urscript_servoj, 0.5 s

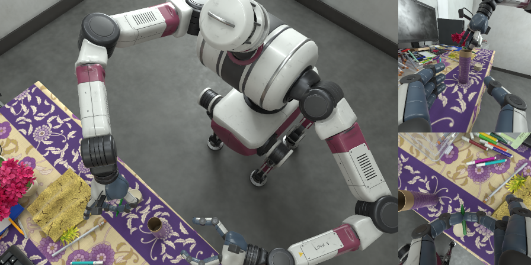R joints 151 13 68 74 -69 -59 107, 798 9 847, 27 26 -92, 63 -78 -4, 0, tips 0 -12 128, 23 83 143, 0 6 130, -23 83 143. L joints 71 66 142 104 151 37 -173, 708 214 835, 44 -90 -7, -90 -44 0, 75, tips 0 47 145, 23 -45 147, 0 -45 147, -23 -45 147. Torso joints 7. Camera 790 326 1757, -32 -31 -90, -68 73 -1
servoj([2.6341, 0.2314, 1.1918, 1.2863, -1.2041, -1.0381, 1.8714]) # right
rq_move(255) # right
set_thumb([0.000, -0.012, 0.128]) # right
set_index([0.023, 0.083, 0.143]) # right
set_middle([0.000, 0.006, 0.130]) # right
set_ring([-0.023, 0.083, 0.143]) # right
servoj([1.2347, 1.1450, 2.4708, 1.8124, 2.6328, 0.6389, -3.0144]) # left
rq_move(104) # left
set_thumb([0.000, 0.047, 0.145]) # left
set_index([0.023, -0.045, 0.147]) # left
set_middle([0.000, -0.045, 0.147]) # left
set_ring([-0.023, -0.045, 0.147]) # left
set_torso([0.007])

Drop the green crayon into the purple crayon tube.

servoj([2.6569, 0.3679, 1.2447, 1.5270, -1.3215, -0.7055, 1.8820]) # right
set_thumb([0.000, -0.009, 0.127]) # right
set_index([0.023, 0.082, 0.143]) # right
set_middle([0.000, 0.000, 0.127]) # right
servoj([1.2359, 1.1452, 2.4701, 1.8124, 2.6318, 0.6383, -3.0132]) # left
rq_move(103) # left
set_index([0.023, -0.046, 0.147]) # left
set_middle([0.000, -0.046, 0.147]) # left
set_ring([-0.023, -0.046, 0.147]) # left
